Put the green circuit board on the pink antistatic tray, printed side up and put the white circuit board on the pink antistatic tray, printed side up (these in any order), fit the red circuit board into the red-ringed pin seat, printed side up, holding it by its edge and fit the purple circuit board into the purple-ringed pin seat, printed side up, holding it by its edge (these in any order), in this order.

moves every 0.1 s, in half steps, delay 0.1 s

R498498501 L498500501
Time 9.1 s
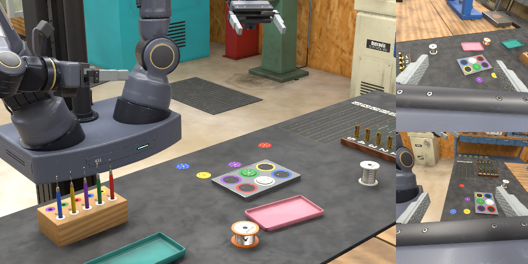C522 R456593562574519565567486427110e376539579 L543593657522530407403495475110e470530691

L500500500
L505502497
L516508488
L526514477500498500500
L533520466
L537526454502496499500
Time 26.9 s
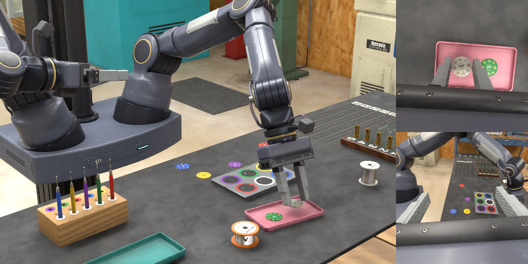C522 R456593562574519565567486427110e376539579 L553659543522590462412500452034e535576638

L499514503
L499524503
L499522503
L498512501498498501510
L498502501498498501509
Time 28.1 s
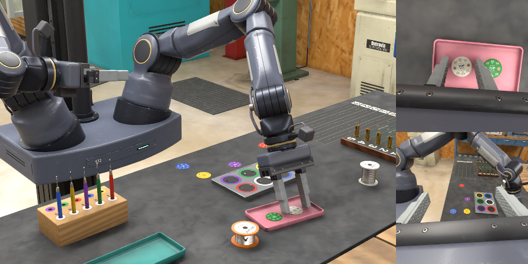C522 R456593562574519565567486427110e376539579 L553664543521590462413500451043e535578637

L494470513
L485454533
L475450555501500502503
L464462578
L455480595503500501505
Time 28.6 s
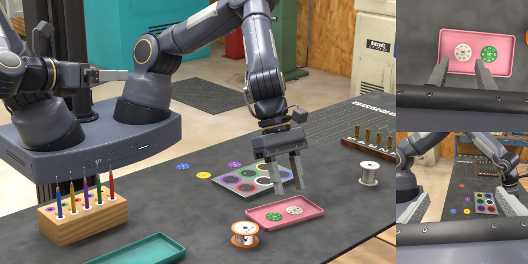C522 R456593562574519565567486427110e376539579 L549655551521590462413500451043e534571643

L452494602503502501500
L452498602504502502500
L451502607
L451500605504500502504
L451500605
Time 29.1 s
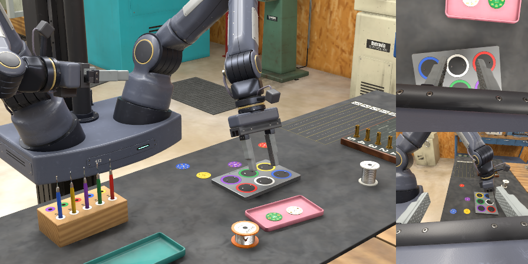C522 R456593562574519565567486427110e376539579 L537654577520591463412500452052e530556660

L450502603
L453516596
L458532589504502502500
L470538563
L482534539501500502500
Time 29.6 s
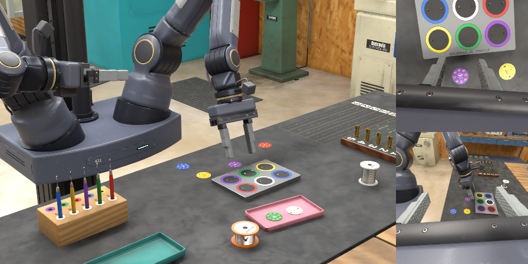C522 R456593562574519565567486427110e376539579 L526658601519592465412500453052e521546673

L488520519
hold
hold
hold
L498510501500500500493
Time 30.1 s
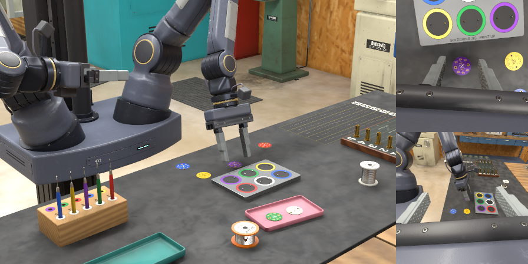C522 R456593562574519565567486427110e376539579 L525662604519592465412500453052e521546673

L497520502500502500500
L497520502
L499512503
L499506503
hold
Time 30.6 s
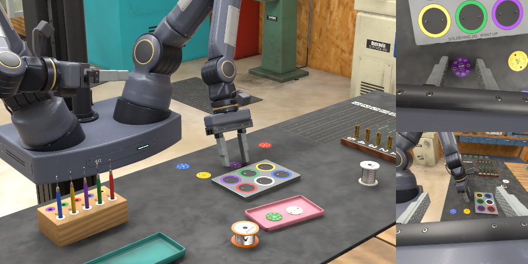C522 R456593562574519565567486427110e376539579 L524665604518592465412500453045e523548670

L499502503500500500473
hold
hold
hold
L498502501
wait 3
L500492500
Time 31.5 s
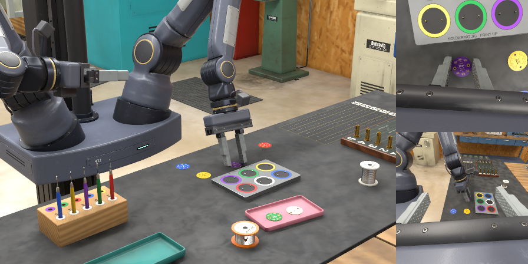C522 R456593562574519565567486427110e376539579 L524665604519592465412500453034e523548670

L499480494
L497462476500502500500
L493454458500504500500
L490460434500508500500
L489476417500510500500
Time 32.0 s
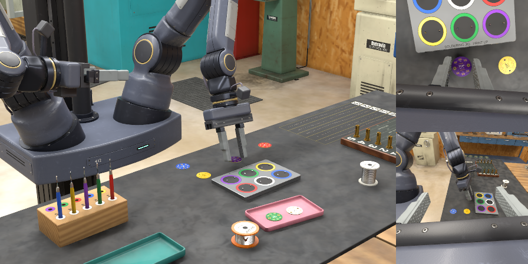C522 R456593562574519565567486427110e376539579 L524659600518592465411500455034e521546671

L487494410500512500500
L487508417500510500500
L490518441497506499500
L495520465497504499500
L499512487
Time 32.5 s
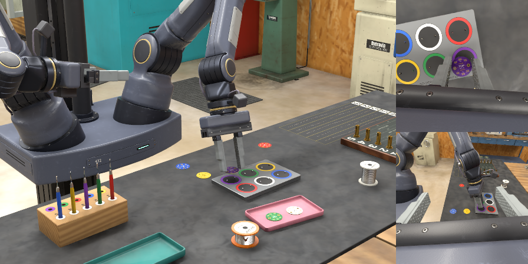C522 R456593562574519565567486427110e376539579 L521658579515592464408500462034e525552658

hold
hold
hold
L498502501
L498504501
L499506503
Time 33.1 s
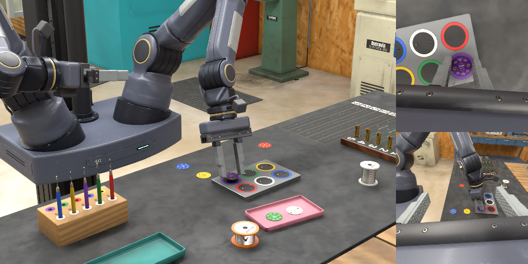C522 R456593562574519565567486427110e376539579 L520660577515592463407500463034e526554655

L501504502
L499504503
L498504501
L499504503
hold
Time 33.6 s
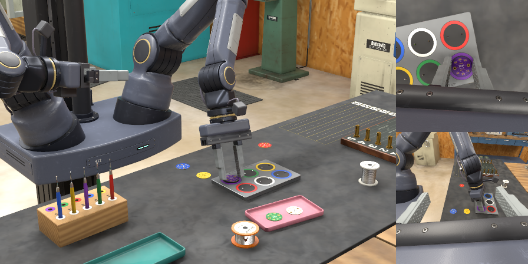C522 R456593562574519565567486427110e376539579 L520662577515592463407500463034e526554654

L501502502
hold
hold
L498500501500500500511
hold
hold
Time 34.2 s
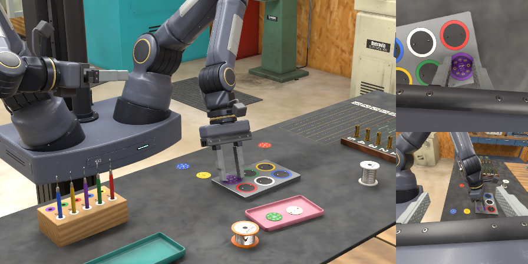C522 R456593562574519565567486427110e376539579 L520662577515592463407500463034e526554654

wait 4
L501500502
hold
hold
hold
L501488506500498500500
L505476511500496500500
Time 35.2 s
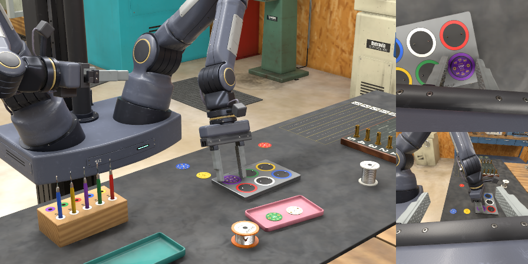C522 R456593562574519565567486427110e376539579 L520662577515592463407500463045e526554654

L512460530500492500500
L521458553500488500503
L534470578500482500500
L539486591500478500504
L543496601500476500500
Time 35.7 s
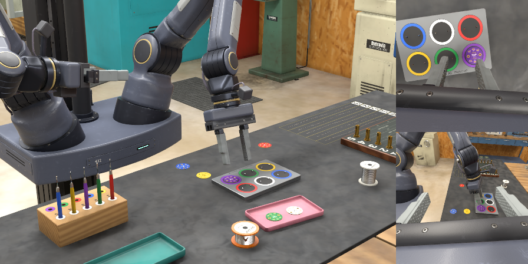C522 R456593562574519565567486427110e376539579 L525654587518592465411500455045e523548666

L543500601500478500500
L543500601500478500500
L544500602500478500504
L541500602500476500500
L540502600502476499500
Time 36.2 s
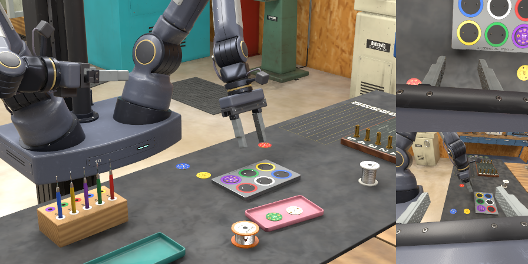C522 R456593562574519565567486427110e376539579 L536654612524592468422500438053e515542682

L538516594502480499500
L536530581500484500500
L524536558500490500500
L513530537500494500500
L504518518
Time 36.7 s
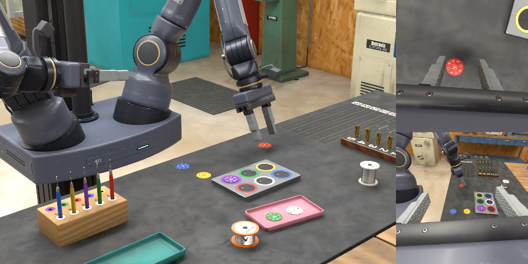C522 R456593562574519565567486427110e376539579 L546659634529592473433500426053e512540689

hold
hold
hold
L501510502502502499492
L501520502
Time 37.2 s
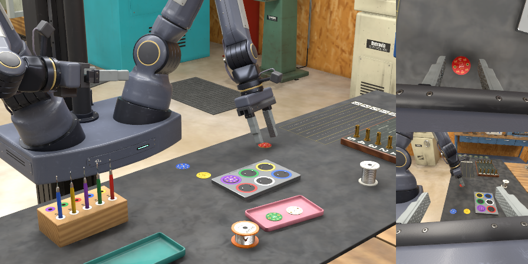C522 R456593562574519565567486427110e376539579 L546662636529592473434500425053e513541689

L501520502500502500500
L498512501
L498504501
hold
hold
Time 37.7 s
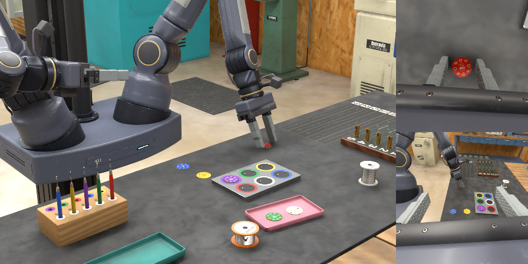C522 R456593562574519565567486427110e376539579 L547665636529592473432500426045e517543687

L498502501500500500473
hold
hold
hold
hold
hold
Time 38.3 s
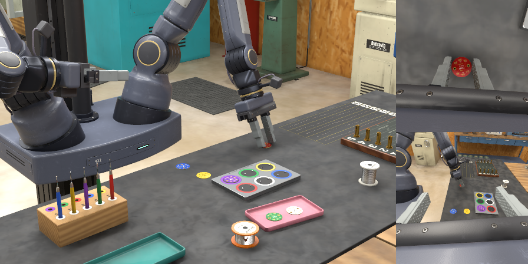C522 R456593562574519565567486427110e376539579 L546665636529592473432500426034e517543687

L499488498
L496472490500502500500
L492454467499506498500
L486446446500510500500
L478456418500516500500
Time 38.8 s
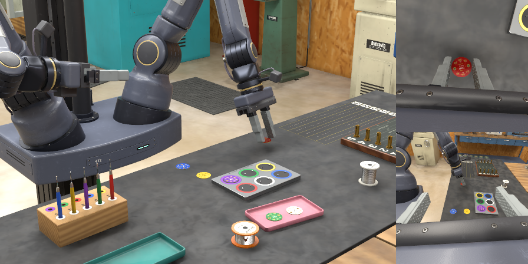C522 R456593562574519565567486427110e376539579 L545659631529592472431500428034e513540688

L472474397500520500500
L472490388500522500500
L471494387498522501500
L471498387498522501500
L472498388500522500500
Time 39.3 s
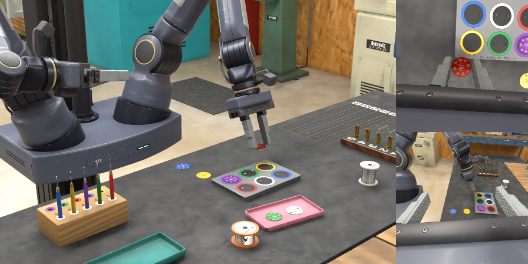C522 R456593562574519565567486427110e376539579 L539654604523592468419500441034e518543679

L472498388499522498500
L470500389497520499500
L472506393498520501500
L474514399500518500500
L480524425499514498500
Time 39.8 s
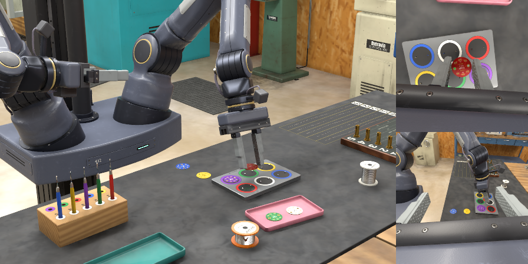C522 R456593562574519565567486427110e376539579 L531655576517592464409500458034e526552660

L486528450497508499500
L495520480498504501500
hold
L499500503
hold
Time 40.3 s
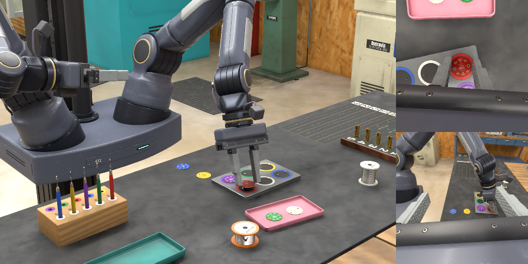C522 R456593562574519565567486427110e376539579 L529660566515592463407500463034e528558650

hold
L499502503
L500504504
L500506504
L499504503
L499504503
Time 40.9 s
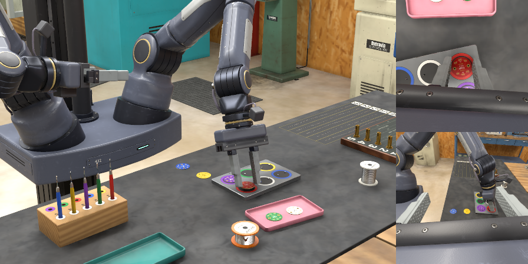C522 R456593562574519565567486427110e376539579 L529661567515592463407500463034e528558650

L499504503
L499504503
L499504503
hold
hold
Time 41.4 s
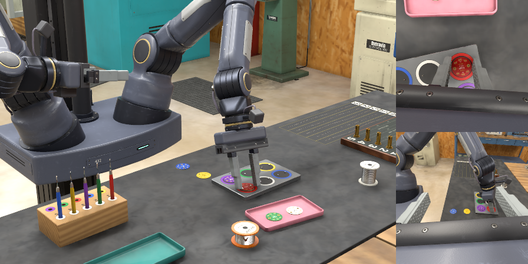C522 R456593562574519565567486427110e376539579 L529662567515592463407500463034e528559649

L499500503500500500511
hold
hold
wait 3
L501498502
L501486502
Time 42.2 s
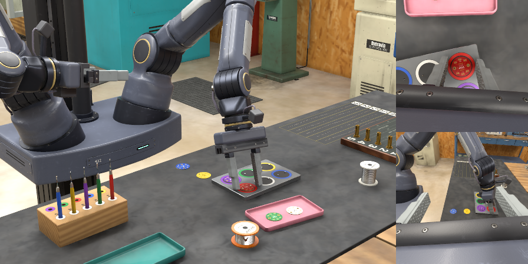C522 R456593562574519565567486427110e376539579 L529662567515592463407500463045e528559649

L498466504500500500510
L492438514
L482418528500500500527
L475410543
L470416551500500500526
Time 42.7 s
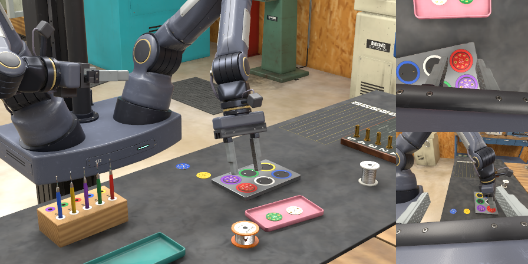C522 R456593562574519565567486427110e376539579 L528651569515592463407500463054e526554656

L474432546
L480452533
L488474519500500500500
hold
hold
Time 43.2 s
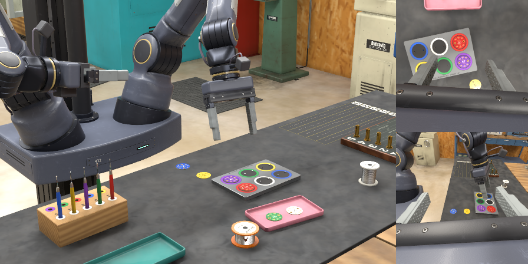C522 R456593562574519565567486427110e376539579 L522636579515592463407500463080e519545669

hold
hold
hold
hold
hold
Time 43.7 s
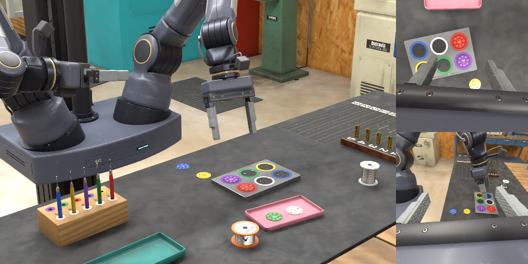C522 R456593562574519565567486427110e376539579 L522636579515592463407500463080e519545669

hold
hold
hold
L499498503
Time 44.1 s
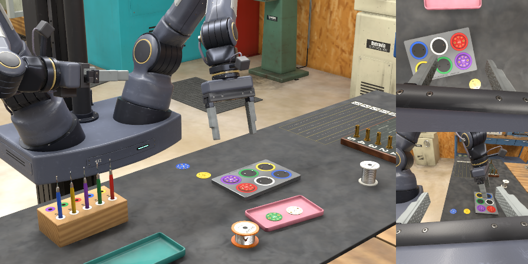C522 R456593562574519565567486427110e376539579 L522636579515592463407500462080e519545669

done
